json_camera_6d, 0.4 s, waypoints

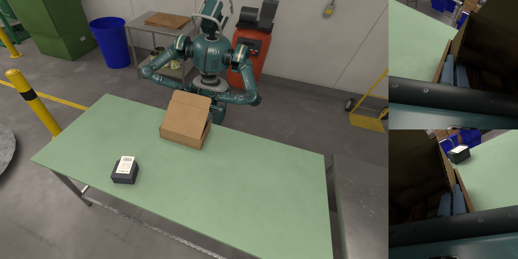R -153 -137 1343, -42 77 -48, -89 -24 39, 3. L 83 -66 1281, -29 81 -51, -95 -31 5, 3. Base. Camera 1857, 2 -68 -74
{"right": {"position": [-0.153, -0.137, 1.343], "rotation": [-0.183, -0.590, -0.786, -0.888, -0.244, 0.390], "gripper": 0.003}, "left": {"position": [0.083, -0.066, 1.281], "rotation": [0.121, -0.501, -0.857, -0.948, -0.315, 0.050], "gripper": 0.003}, "base": [0.000, 0.000, 0.000]}

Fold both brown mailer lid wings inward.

{"right": {"position": [-0.156, -0.137, 1.343], "rotation": [-0.169, -0.580, -0.797, -0.893, -0.253, 0.373], "gripper": 0.026}, "left": {"position": [0.085, -0.064, 1.282], "rotation": [0.099, -0.499, -0.861, -0.946, -0.315, 0.074], "gripper": 0.026}, "base": [0.000, 0.000, 0.000]}
